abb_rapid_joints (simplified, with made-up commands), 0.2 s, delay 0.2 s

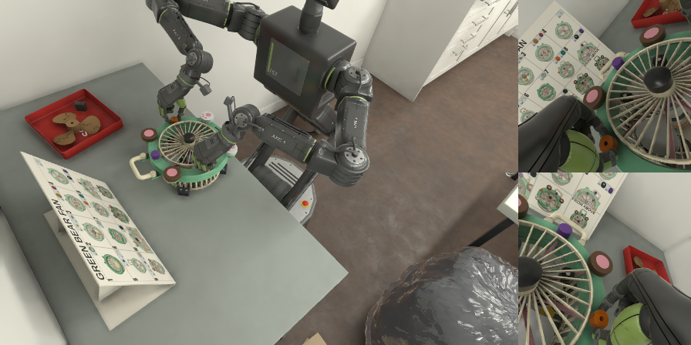R joints 109 45 -110 127 62 -86 105, 444 -176 132, -1 0 -100, 94 -35 -1, 10, tips 12 27 124, 16 61 126, 7 44 72, -10 40 64, -21 39 57. L joints 87 35 -84 110 61 -70 50, 494 48 133, 0 0 -100, -88 47 0, 7, tips 17 -33 124, 15 -67 125, 7 -44 71, -10 -40 63, -21 -39 57. Torso joints 360. Base. Camera 921 537 962, -50 -35 -79, -68 72 12
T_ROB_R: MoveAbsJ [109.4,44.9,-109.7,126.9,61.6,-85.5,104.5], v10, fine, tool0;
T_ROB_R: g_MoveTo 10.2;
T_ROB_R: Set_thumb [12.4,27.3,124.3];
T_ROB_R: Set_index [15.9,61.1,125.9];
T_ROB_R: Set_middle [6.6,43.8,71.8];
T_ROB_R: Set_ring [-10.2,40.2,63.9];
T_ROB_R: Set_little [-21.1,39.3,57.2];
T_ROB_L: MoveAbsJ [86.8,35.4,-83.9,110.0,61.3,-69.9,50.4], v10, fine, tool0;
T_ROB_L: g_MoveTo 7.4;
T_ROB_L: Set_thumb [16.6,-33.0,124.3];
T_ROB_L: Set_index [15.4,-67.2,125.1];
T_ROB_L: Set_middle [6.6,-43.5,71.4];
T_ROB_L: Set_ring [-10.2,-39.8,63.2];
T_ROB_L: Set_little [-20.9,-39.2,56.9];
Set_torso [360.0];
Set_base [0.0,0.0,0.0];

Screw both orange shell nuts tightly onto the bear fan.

T_ROB_R: MoveAbsJ [109.2,39.8,-109.3,124.1,65.8,-93.1,116.8], v150, fine, tool0;
T_ROB_R: g_MoveTo 12.7;
T_ROB_R: Set_thumb [12.8,24.4,124.3];
T_ROB_R: Set_index [14.8,63.4,125.9];
T_ROB_R: Set_middle [6.6,43.9,73.1];
T_ROB_R: Set_ring [-10.2,40.2,64.2];
T_ROB_R: Set_little [-21.0,39.6,57.5];
T_ROB_L: MoveAbsJ [86.4,37.6,-83.1,107.7,69.4,-62.8,33.0], v50, fine, tool0;
T_ROB_L: g_MoveTo 9.7;
T_ROB_L: Set_thumb [16.5,-30.4,124.2];
T_ROB_L: Set_index [15.3,-69.9,124.9];
T_ROB_L: Set_middle [6.6,-43.5,72.6];
T_ROB_L: Set_ring [-10.1,-39.9,64.5];
T_ROB_L: Set_little [-20.9,-39.4,58.2];
Set_torso [358.9];
Set_base [0.0,0.1,0.0];
